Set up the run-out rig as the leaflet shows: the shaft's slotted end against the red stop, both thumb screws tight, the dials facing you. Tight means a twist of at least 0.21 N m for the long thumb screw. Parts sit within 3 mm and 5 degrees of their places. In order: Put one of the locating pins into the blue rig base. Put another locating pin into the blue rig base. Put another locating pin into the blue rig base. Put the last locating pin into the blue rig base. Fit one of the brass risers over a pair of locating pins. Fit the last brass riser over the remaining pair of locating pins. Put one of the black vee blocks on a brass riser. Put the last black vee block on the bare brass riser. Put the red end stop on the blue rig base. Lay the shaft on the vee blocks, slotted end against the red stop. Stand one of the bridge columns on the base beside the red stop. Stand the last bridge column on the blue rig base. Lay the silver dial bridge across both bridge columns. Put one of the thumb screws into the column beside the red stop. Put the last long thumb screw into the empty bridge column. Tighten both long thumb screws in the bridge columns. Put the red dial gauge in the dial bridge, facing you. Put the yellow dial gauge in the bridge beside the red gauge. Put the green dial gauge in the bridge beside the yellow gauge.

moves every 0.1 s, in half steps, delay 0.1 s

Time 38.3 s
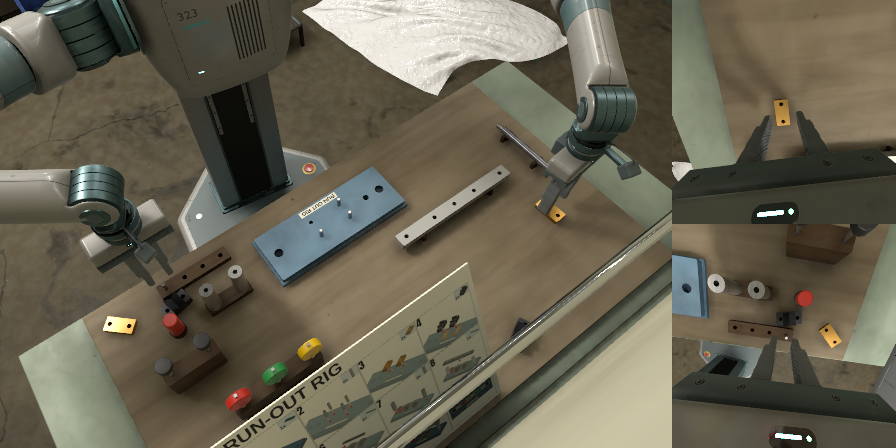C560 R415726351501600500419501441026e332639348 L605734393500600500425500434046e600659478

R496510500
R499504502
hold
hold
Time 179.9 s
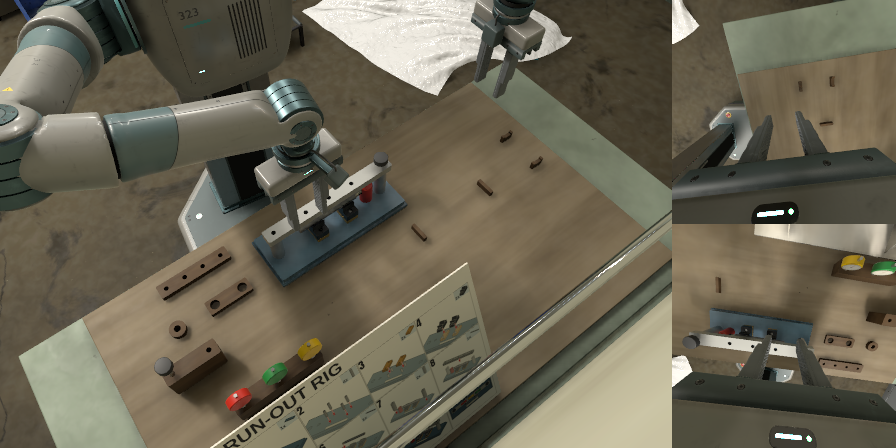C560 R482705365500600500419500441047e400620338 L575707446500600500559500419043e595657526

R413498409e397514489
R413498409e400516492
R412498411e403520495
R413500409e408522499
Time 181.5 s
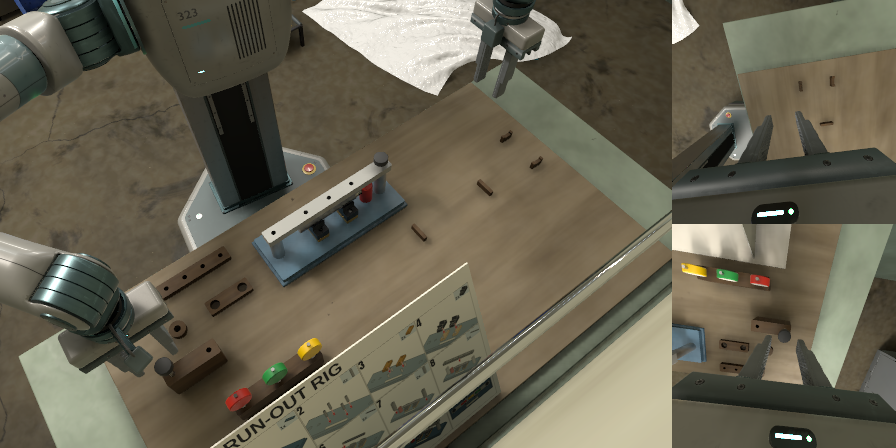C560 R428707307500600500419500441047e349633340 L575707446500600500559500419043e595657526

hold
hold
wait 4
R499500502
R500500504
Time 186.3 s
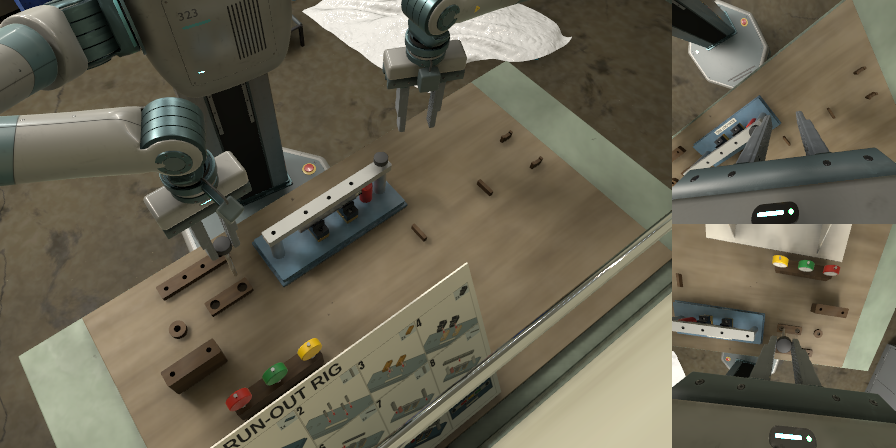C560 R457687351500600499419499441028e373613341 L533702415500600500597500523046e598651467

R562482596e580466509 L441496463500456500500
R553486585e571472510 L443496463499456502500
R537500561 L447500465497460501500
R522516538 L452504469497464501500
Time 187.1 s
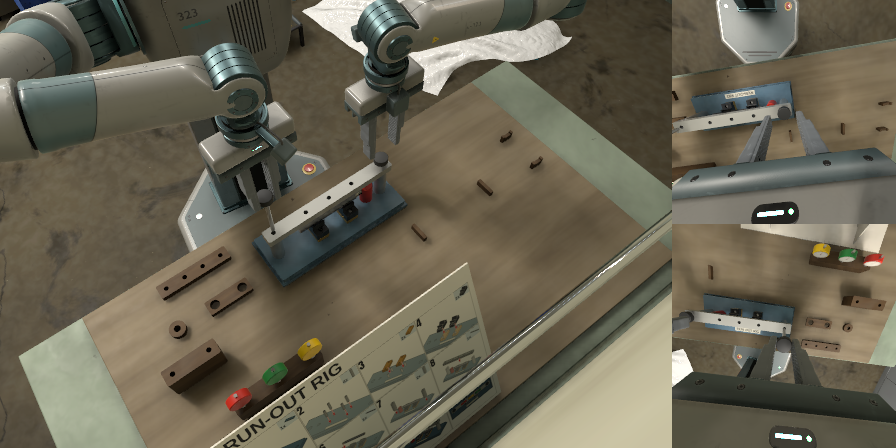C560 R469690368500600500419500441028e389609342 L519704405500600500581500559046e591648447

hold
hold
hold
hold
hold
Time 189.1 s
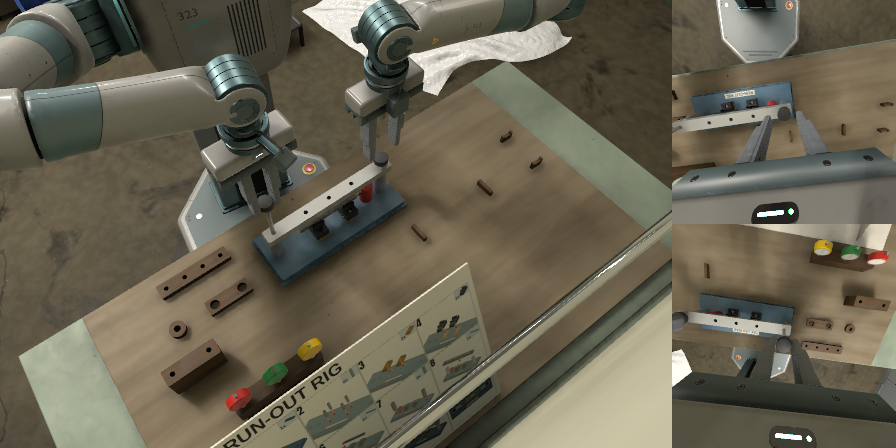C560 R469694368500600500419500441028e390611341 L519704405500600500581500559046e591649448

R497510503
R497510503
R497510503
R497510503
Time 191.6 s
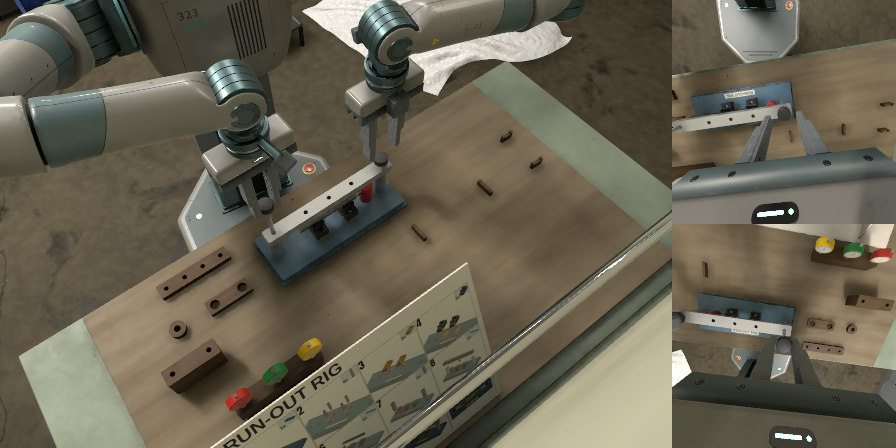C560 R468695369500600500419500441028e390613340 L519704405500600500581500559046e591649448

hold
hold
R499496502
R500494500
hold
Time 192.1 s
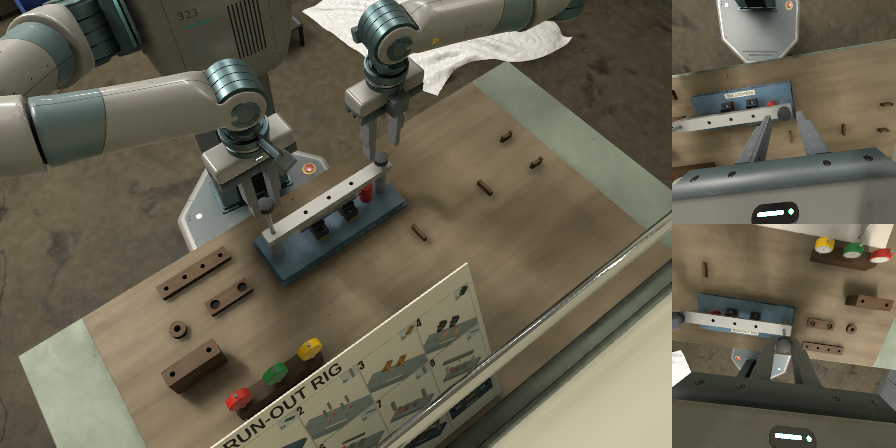C560 R468695369500600500419500441028e390612340 L519704405500600500581500559046e591649448

R499498502
R499502504
R497506503
R497508503
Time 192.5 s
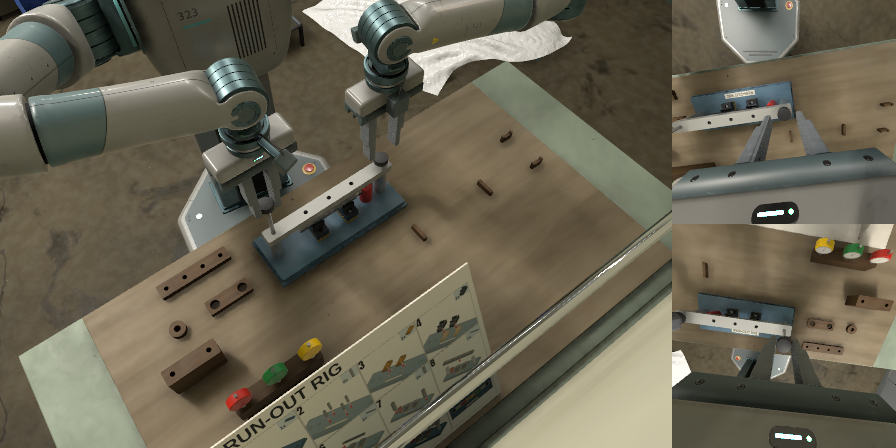C560 R469695369500600500419500441028e390613340 L519704405500600500581500559046e591649448

R497510503
R497514503
R497498501
hold
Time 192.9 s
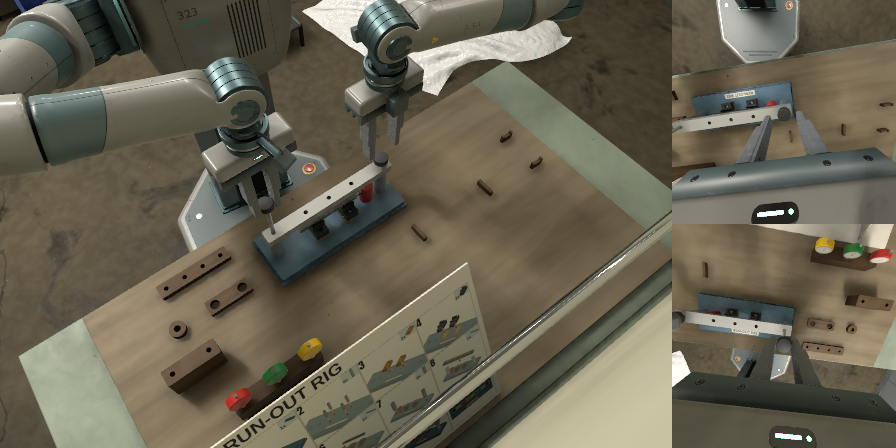C560 R468695369500600499419500441028e390613340 L519704406500600500581500559046e591649448

hold
hold
hold
hold
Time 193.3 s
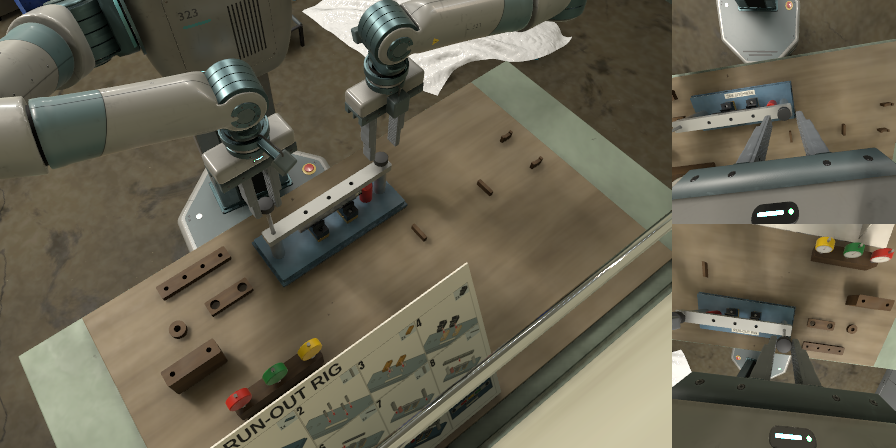C560 R468695369500600500419500441028e390613340 L519704405500600500581500559046e591649448

hold
R499502502
R499504502
R499506502
hold
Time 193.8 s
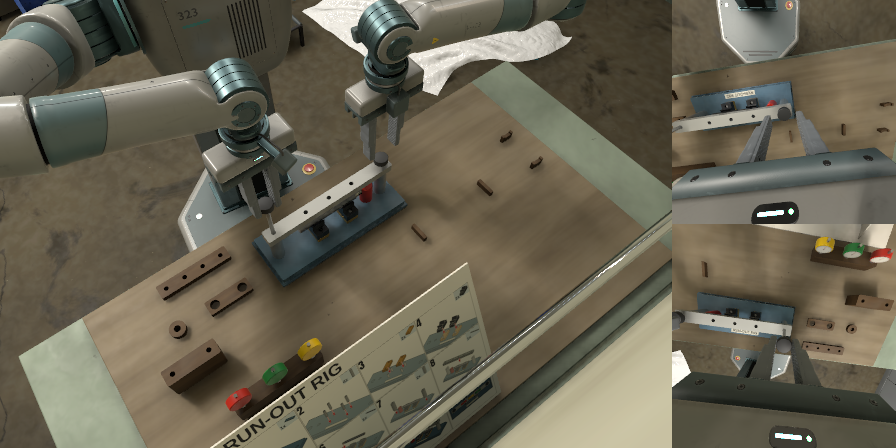C560 R468695369500600499419499441028e390613340 L519704406500600500581500559046e591649448

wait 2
R497504501
hold
R497504503
R500504504
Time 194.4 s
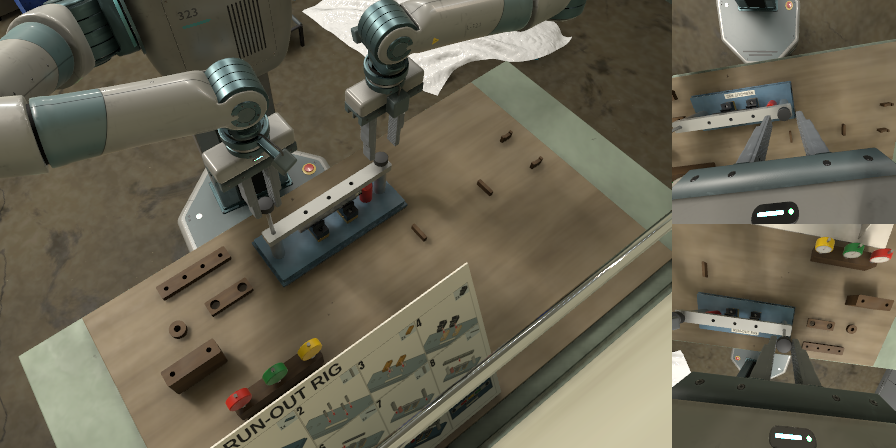C560 R468695369500600499419500441028e390613340 L519704405500600500581500559046e591649448

hold
R502504501
R500504500
R498504499
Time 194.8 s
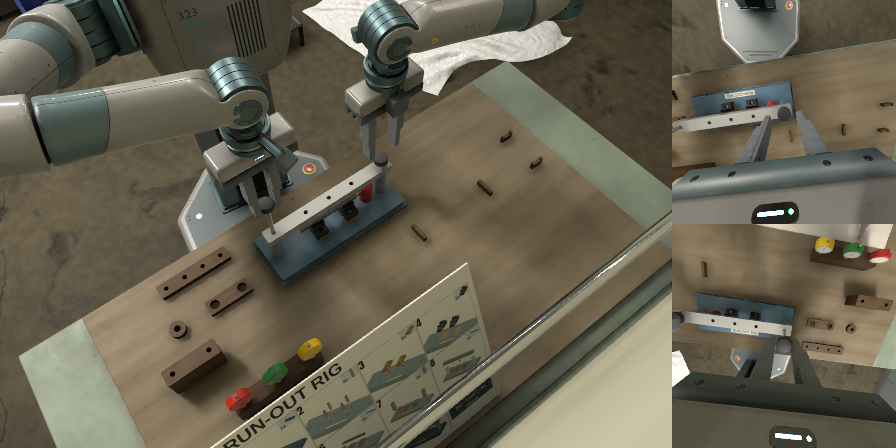C560 R469695369499600499419499441028e391613340 L519704405500600500581500559046e591649448

R496504499
hold
R496504500
R493504502
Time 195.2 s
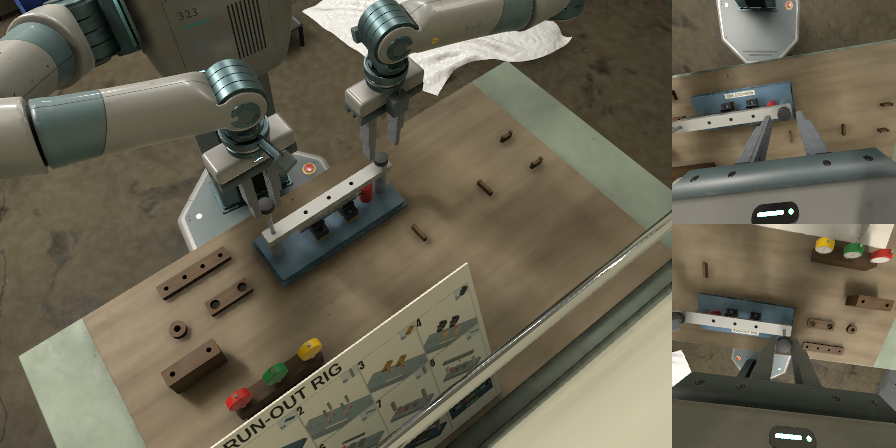C560 R468695369500600500419500441028e390613340 L519704405500600500581500559046e591649448

R494506504
R494504504
R494504504
R496504505
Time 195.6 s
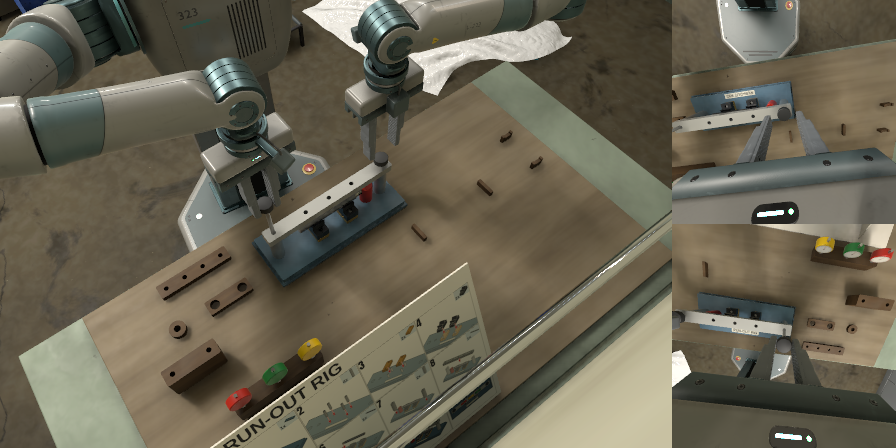C560 R468696369500600499419500441028e389613340 L519704405500600500581500559046e591649448

R499504504
R501504503
R502504501
R504504501
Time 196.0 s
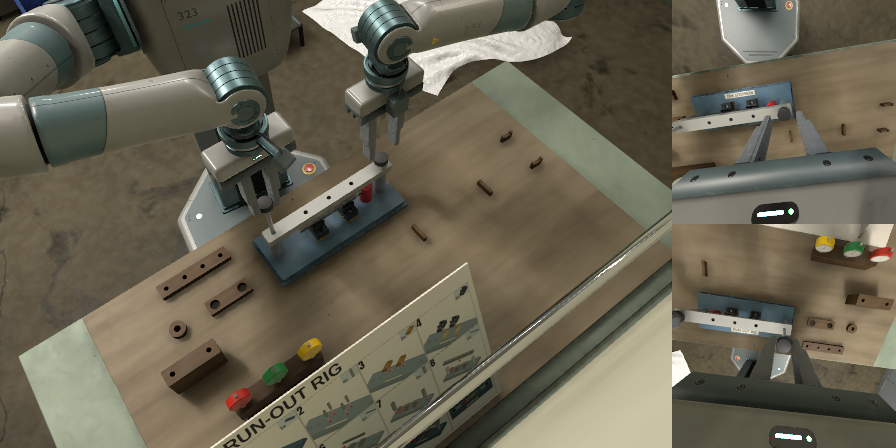C560 R468696369500600499419499441028e390613340 L519704405500600500581500559046e591649448

R504504501
R504504501
R504504501
R503504499
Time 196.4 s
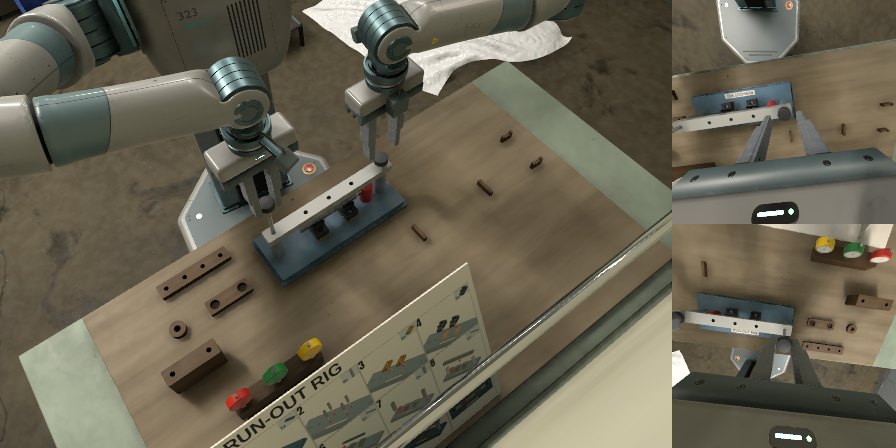C560 R469696369499600499419499441028e391613340 L519704405500600500581500559046e591649448

hold
R498504499
R496504499
hold
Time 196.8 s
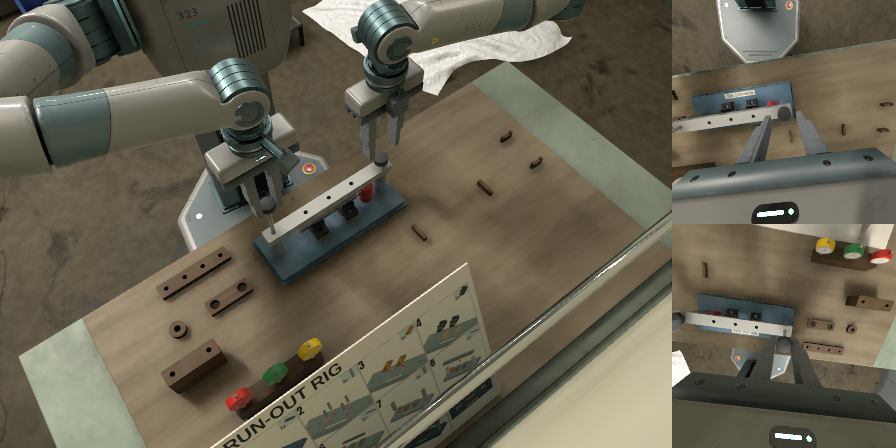C560 R469696369500600500419499441028e391613340 L519704405500600500581500559046e591649448

R496504499
R494506498
R493504497
R492504499
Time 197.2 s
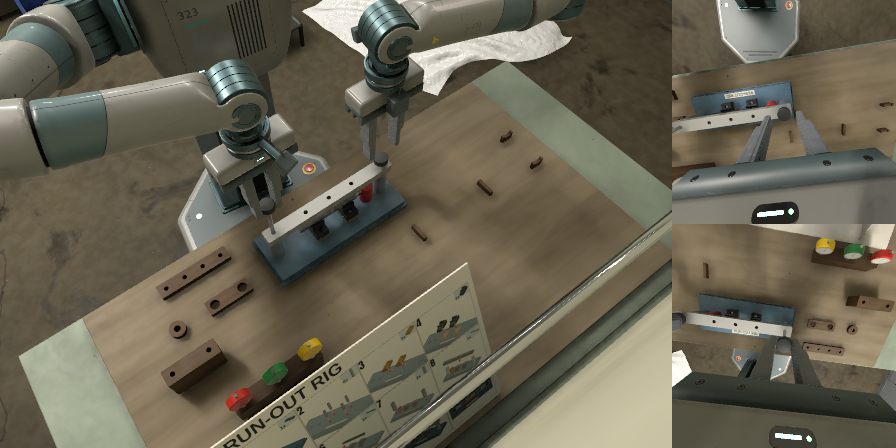C560 R469696368501600500419500441028e390614340 L519704406500600500581500559046e591649448

R491504501
R491504501
R491506501
R490504503
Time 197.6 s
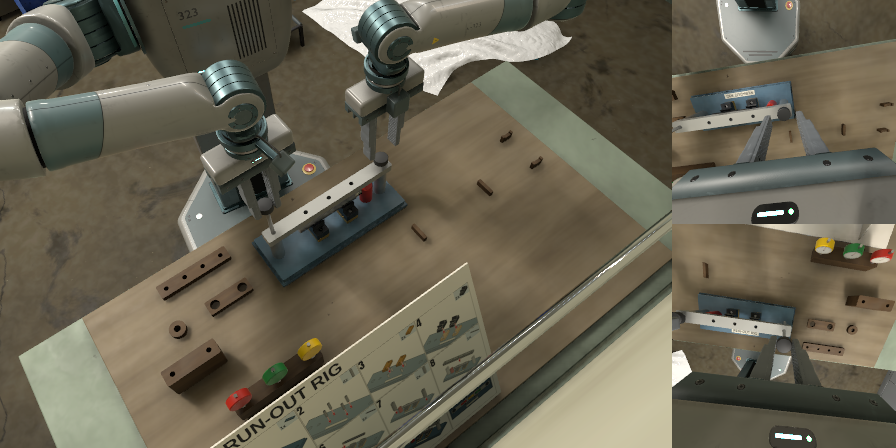C560 R468696368501600500419501441028e389614340 L519704406500600500581500559046e591649448

hold
R495504502
hold
R496504499
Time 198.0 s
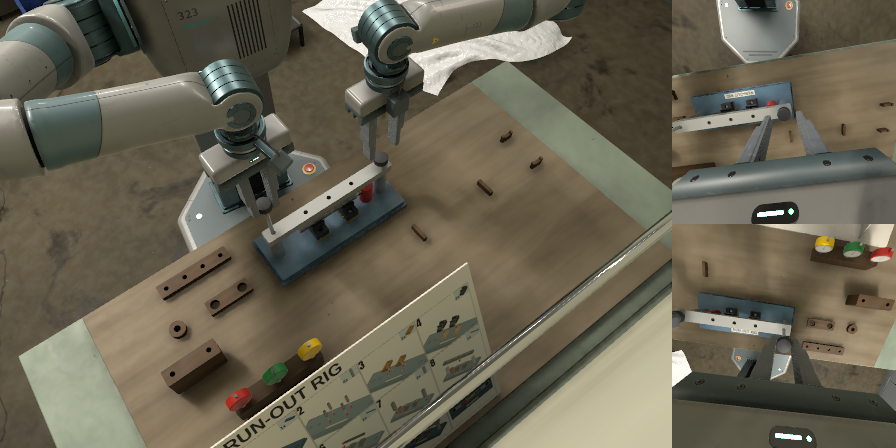C560 R468696369501600500419500441028e389614340 L519704405500600500581500559046e591649448

hold
R496506499
R497504501
hold
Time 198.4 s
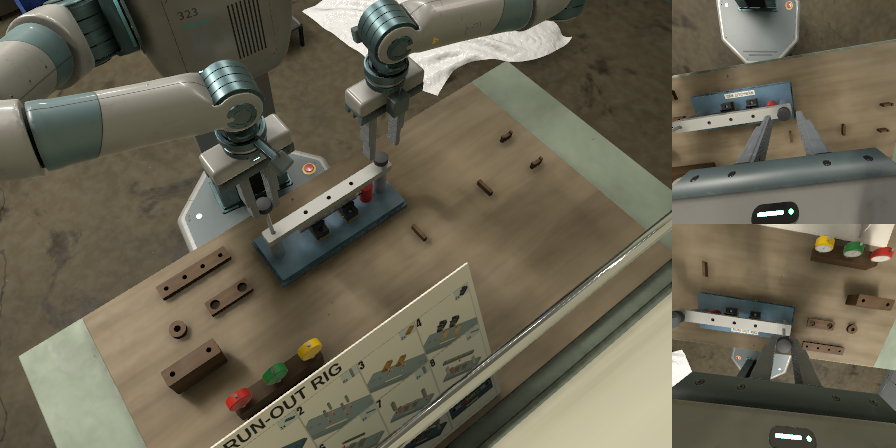C560 R468696369501600500419500441028e389614340 L519704406500600500581500559046e591649448

hold
R497504503
R496504505
R498504506
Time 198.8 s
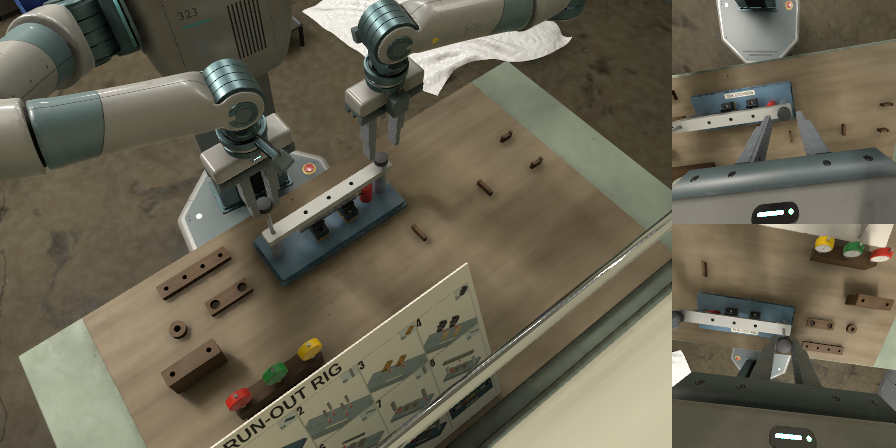C560 R468696369500600499419500441028e389614340 L519704405500600500581500559046e591649448

R500504506
R502504505
hold
R503504503
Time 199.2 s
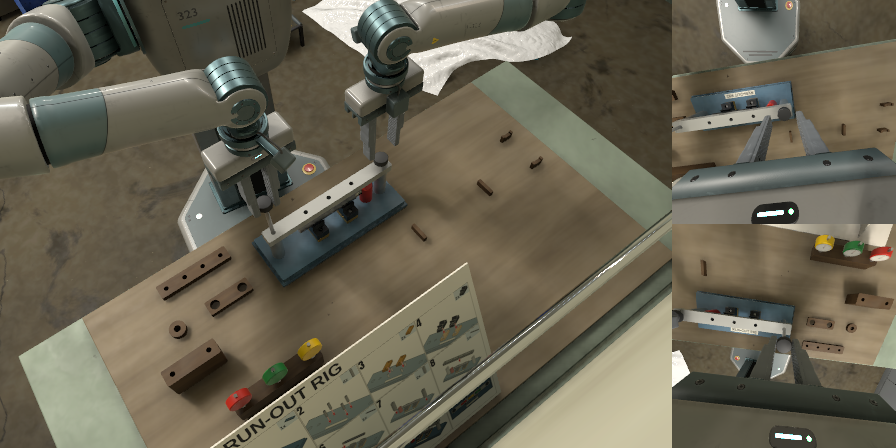C560 R468696369499600499419499441028e390613340 L519704405500600500581500559046e591649448

R506504502
hold
R501504503
R497504503
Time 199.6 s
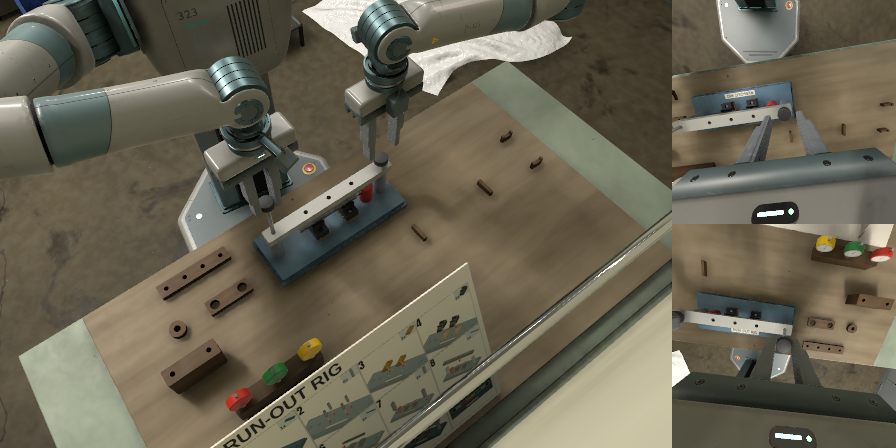C560 R469696370499600499419499441028e391613340 L519704405500600500581500559046e591649448

hold
hold
hold
R499504502
R502504501
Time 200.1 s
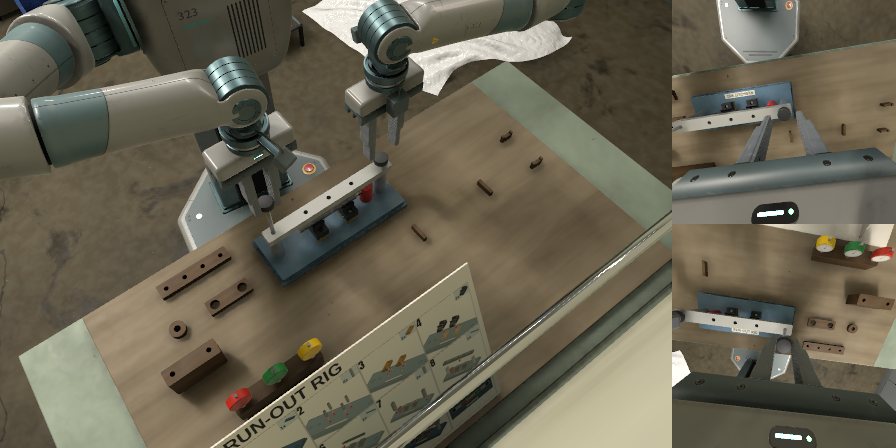C560 R468696370500600499419499441028e391614340 L519704405500600500581500559046e591649448

R504504500
R505504498
hold
R503504499
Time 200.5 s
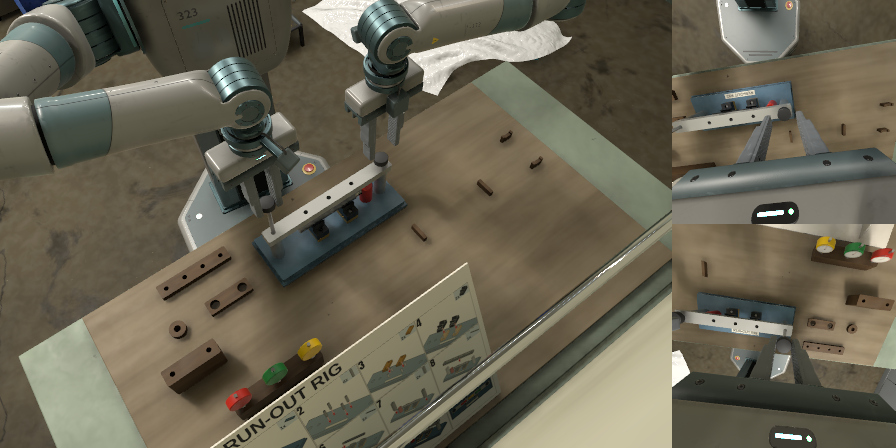C560 R469696369499600499419499441028e391614340 L519704405500600500581500559046e591649448

R500504500
R498504499
R498504499
R497504497
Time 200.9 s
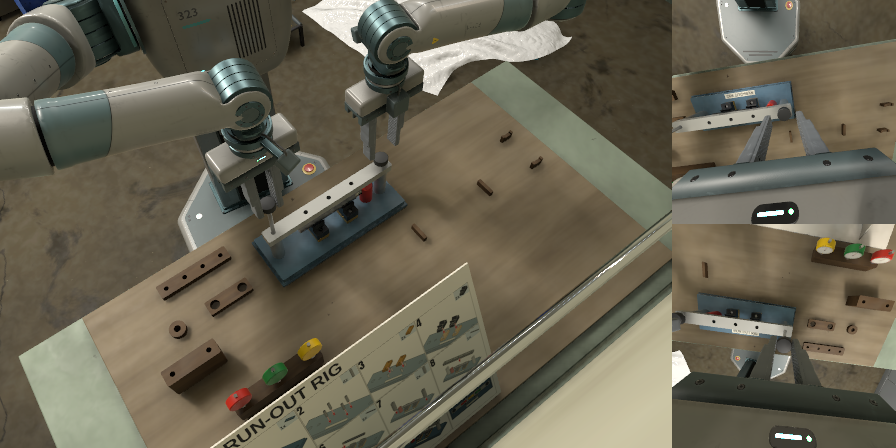C560 R469696369500600500419499441028e391614340 L519704405500600500581500559046e591649448

hold
R494504498
hold
R492506499
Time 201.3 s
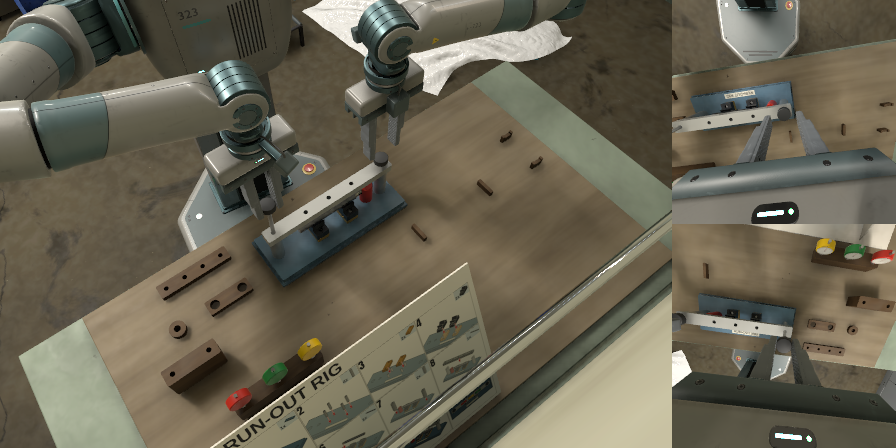C560 R469696368501600500419500441028e390614340 L519704405500600500581500559046e591649448

R492506499
R490504498
hold
R491504501
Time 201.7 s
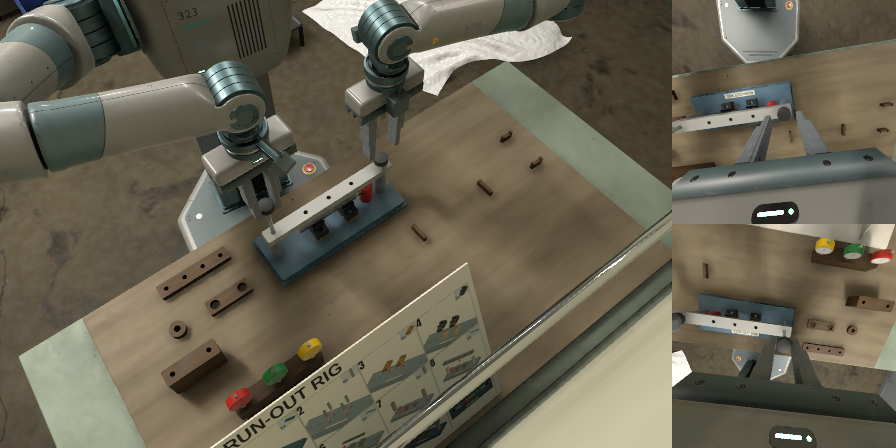C560 R468696368501600500419501441028e389615339 L519704405500600500581500559046e591649448

hold
R491506501
R493506502
R493504502
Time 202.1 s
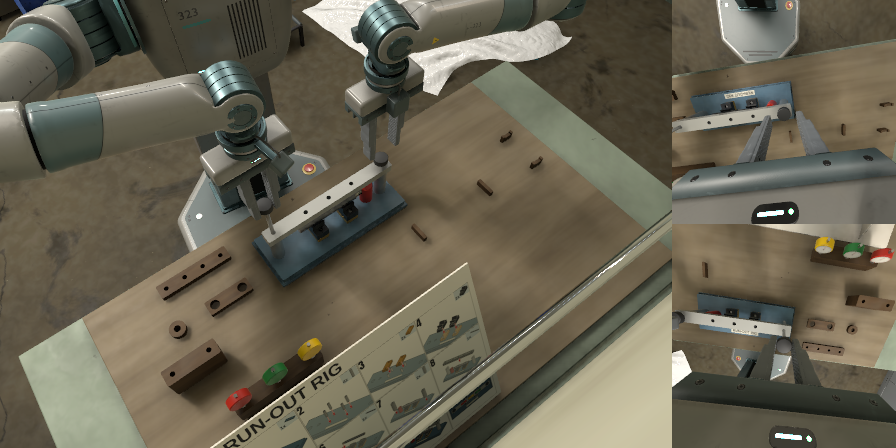C560 R468696368501600500419501441028e388615339 L519704406500600500581500559046e591649448

R495504502
R495504502
R497504503
R496506505
R498504506
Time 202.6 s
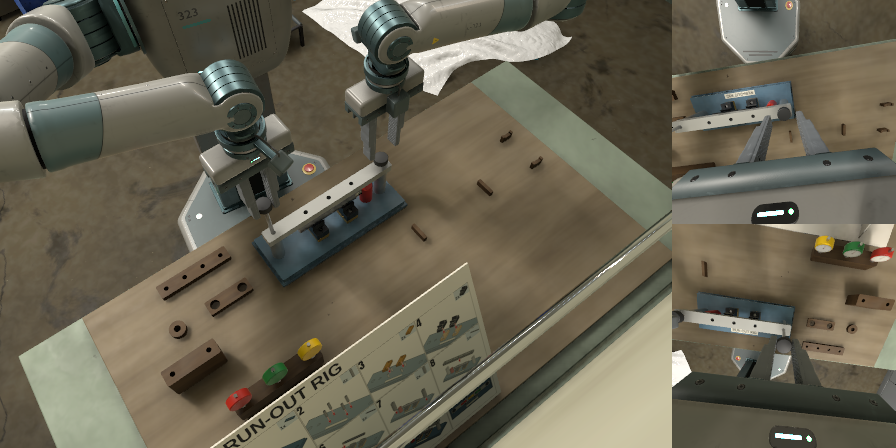C560 R468696369501600500419500441028e389614340 L519704405500600500581500559046e591649448

hold
R501504503
R501504503
R502504505
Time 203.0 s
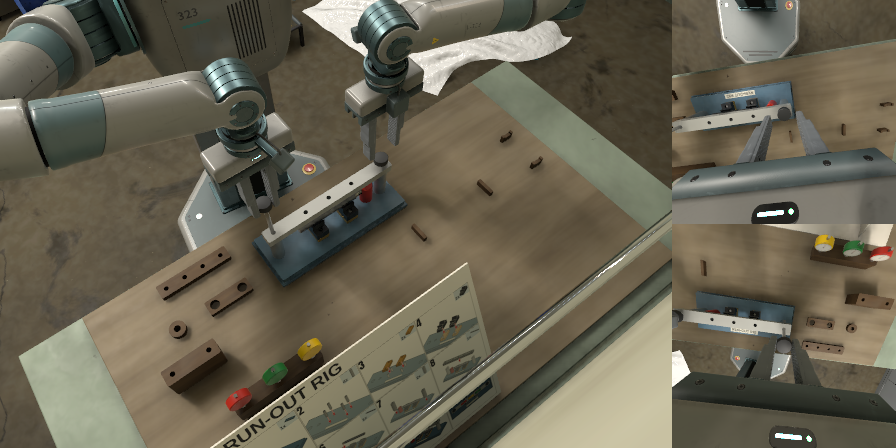C560 R468696369500600499419499441028e390614340 L519704405500600500581500559046e591649448

R505504504
hold
hold
R499504502
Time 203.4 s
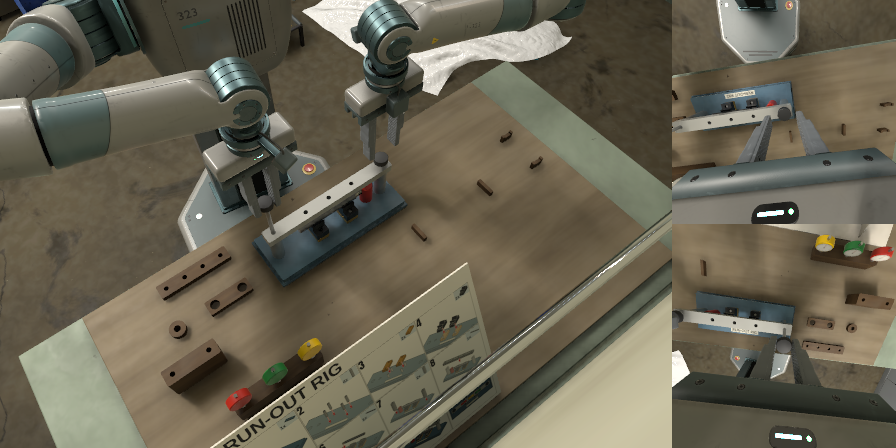C560 R468696369499600499419499441028e391614340 L519704405500600500581500559046e591649448

R497504501
hold
hold
hold
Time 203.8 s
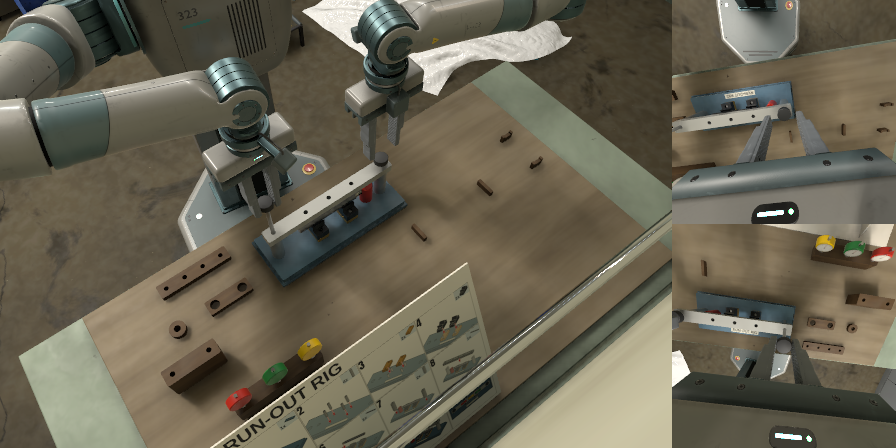C560 R468696369500600499419499441028e390614340 L519704405500600500581500559046e591649448

R502504501
R504504500
R503504497
R501504496
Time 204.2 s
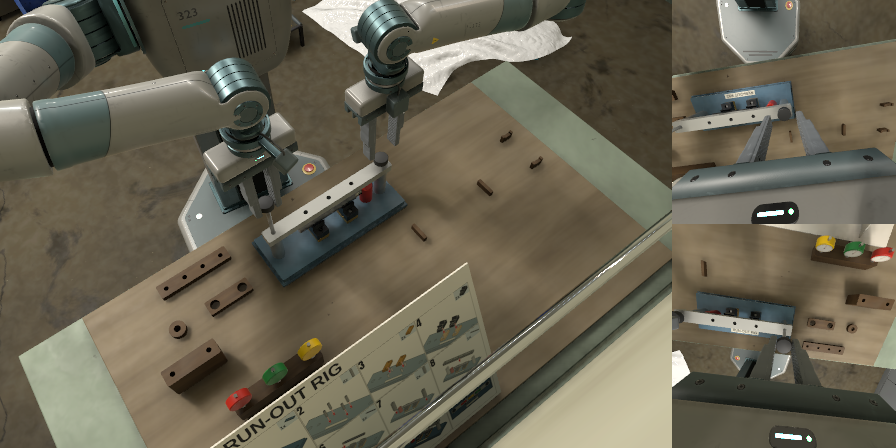C560 R469696369499600499419499441028e391614340 L519704405500600500581500559046e591649448

R498504499
R495506502
R495504502501504498500
hold
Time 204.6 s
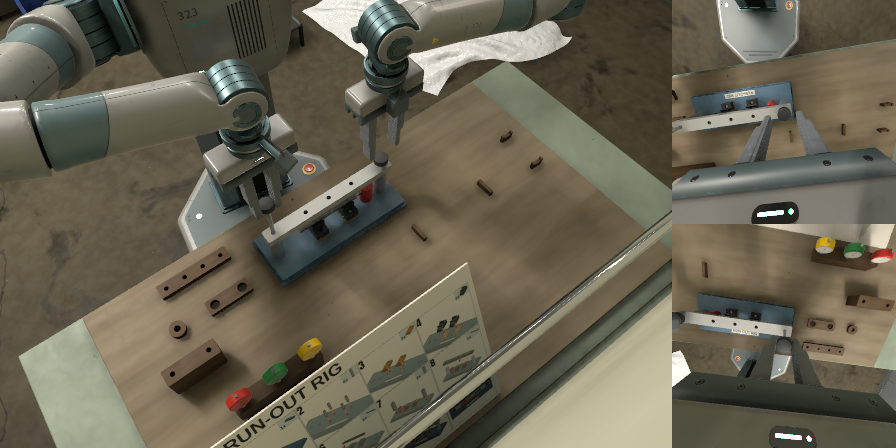C560 R469696369500600499419500441028e390615340 L519704405500600500581500559046e591649448

hold
R497506501500496500500
R497504501500492500500
R497504501500496500500
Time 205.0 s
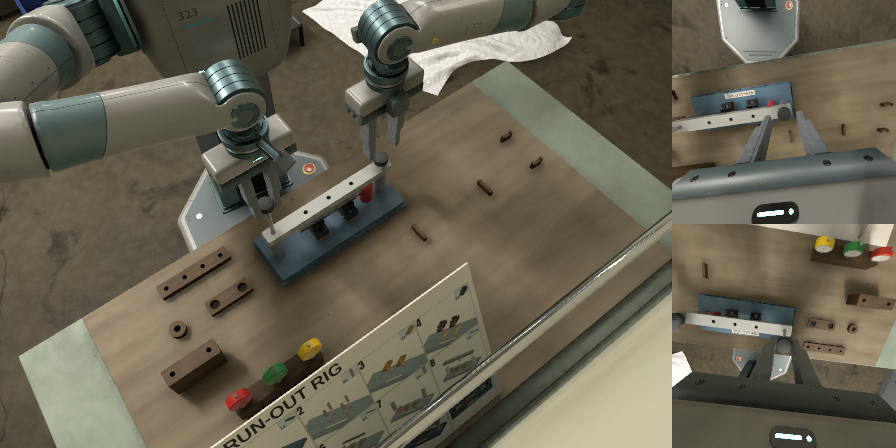C560 R468696369501600500420500440028e390615339 L519704405500600500581500559046e591649448

R497504501500504500500
R497506501500508500500
R497504501500504500500
R497504501500496500500
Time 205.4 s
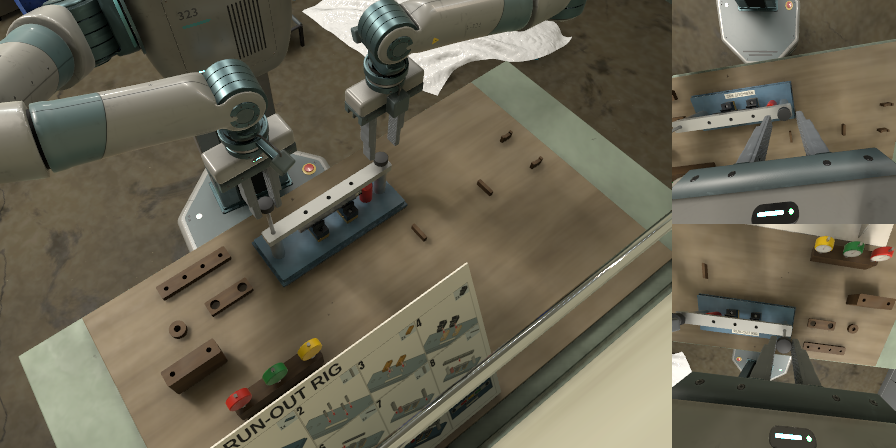C560 R468696369501600499418500442028e390615339 L519704405500600500581500559046e591649448

R497504501502492501500
hold
R499506502500502500500
R499506502500508500500
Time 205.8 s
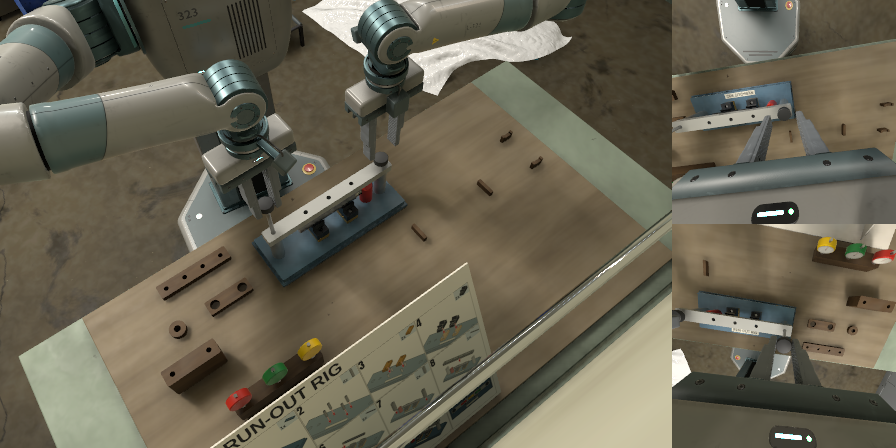C560 R468696369501600500420500440028e390615339 L519704405500600500581500559046e591649448

R499504502
R498504499500500500500
R499504497500494500500
R498504499500494500500
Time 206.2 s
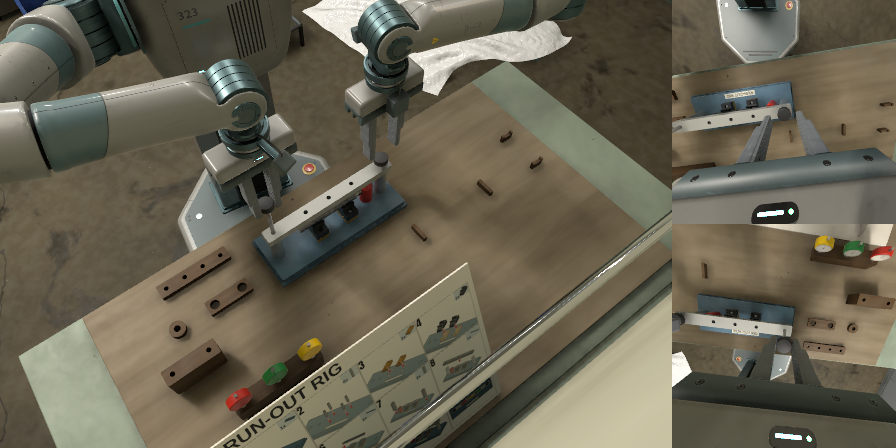C560 R469696369500600500419500441028e390615339 L519704405500600500581500559046e591649448

R498504499500500500500
R496506500500506500500
hold
R496504500500500500500
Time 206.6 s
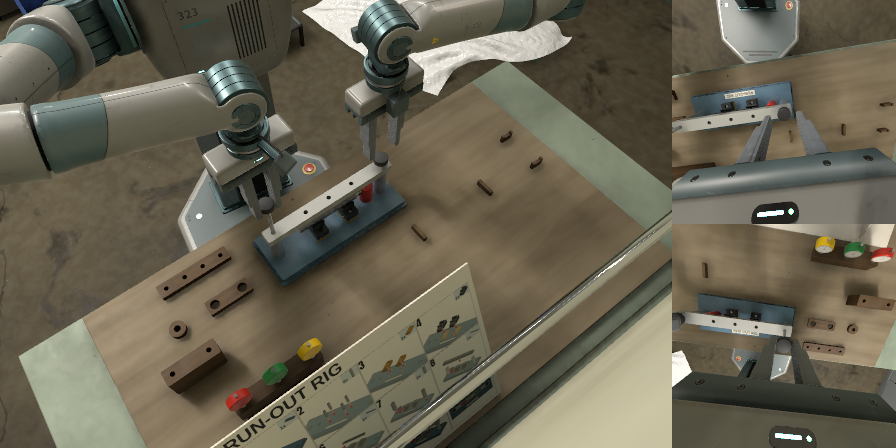C560 R469696369501600500418500442028e390615339 L519704406500600500581500559046e591649448

R494504500500494500500
R493504502
R495504502499498502500
R497506503499504502500
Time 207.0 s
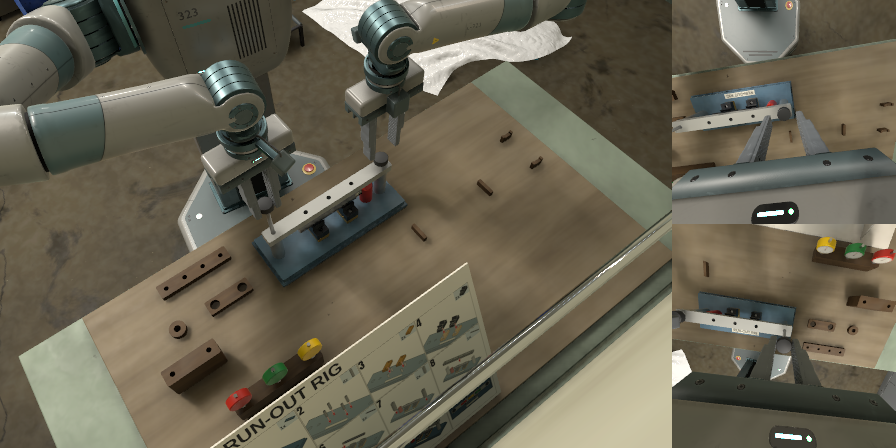C560 R468696369501600500420501440028e389616339 L519704405500600500581500559046e591649448

R497504503499508502500
R497504501500504500500
R499504502500496500500
R500506500500492500500
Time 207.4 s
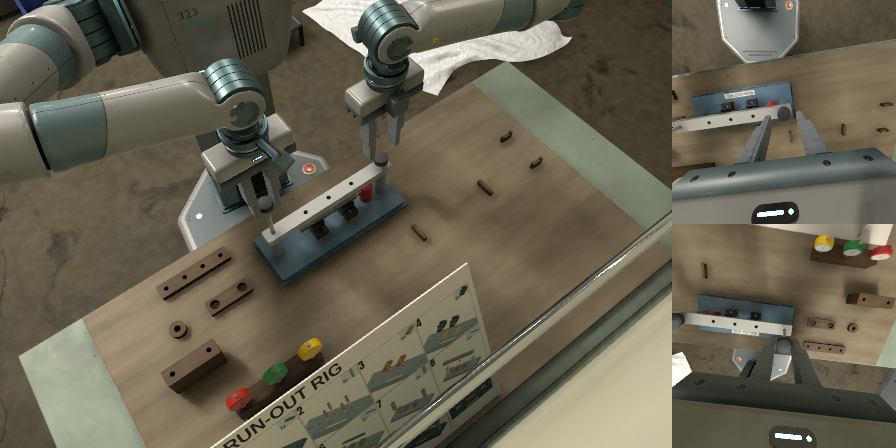C560 R468696369501600500419500442028e390615339 L519704405500600500581500559046e591649448

R502504501500496500500
R503504499500504500500
R503504499500508500500
R501504498
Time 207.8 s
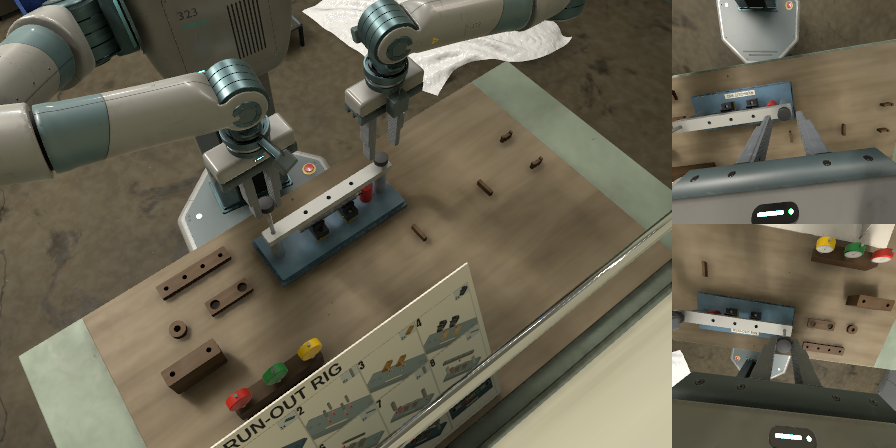C560 R469696369500600499419499442028e391615339 L519704405500600500581500559046e591649448

R499506497501498498500
R498504499501492498500
R496504500
R496504500500500500500
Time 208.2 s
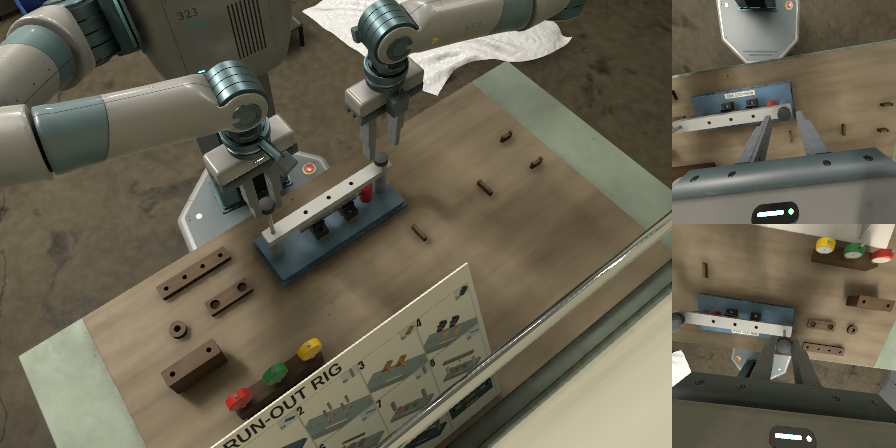C560 R469696369500600500420500440028e390616339 L519704405500600500581500559046e591649448

R496506500500506500500
R494504500
R493504502500500500500
R493504502499494502500
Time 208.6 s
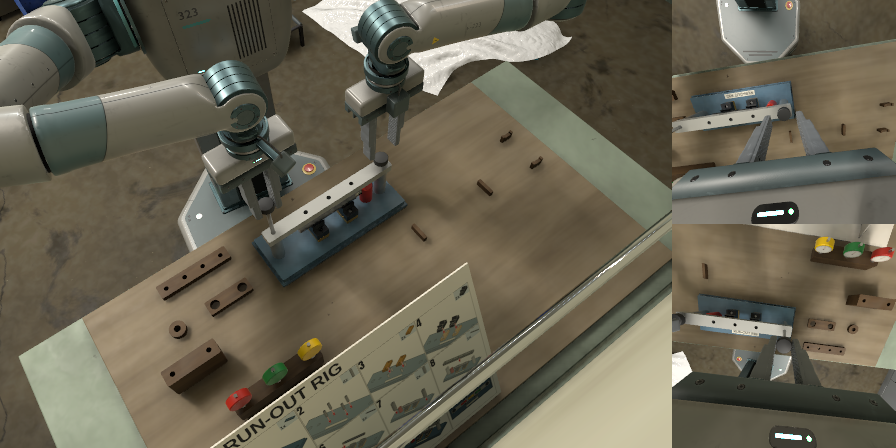C560 R468696369501600500419501442028e389616339 L519704406500600500581500559046e591649448

R493504502499494502500
R493506502499500502500
R495504502499506502500
R497504503499508502500
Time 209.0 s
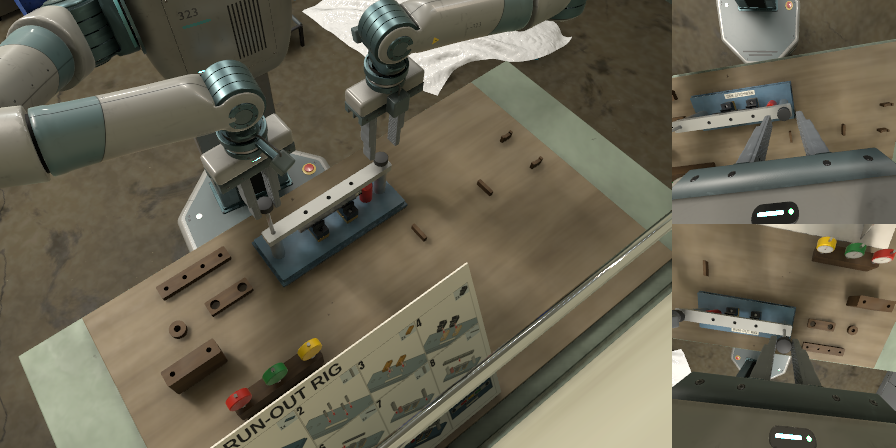C560 R468696369501600500419501441028e389616339 L519704406500600500581500559046e591649448

R497504503499502502500
R497504501500496500500
R499504502500492500500
R501504503500496500500
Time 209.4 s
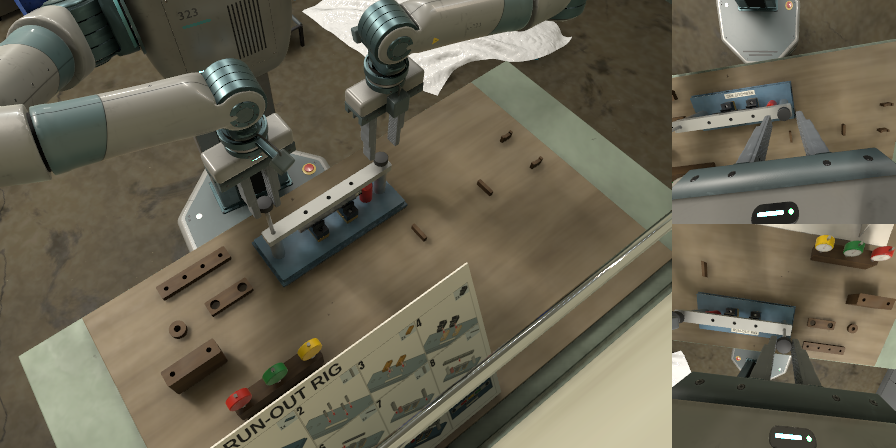C560 R468696369500600500420500440028e389616339 L519704405500600500581500559046e591649448

R502504501500504500500
R504504501500508500500
R504504501
R504504501501498498500
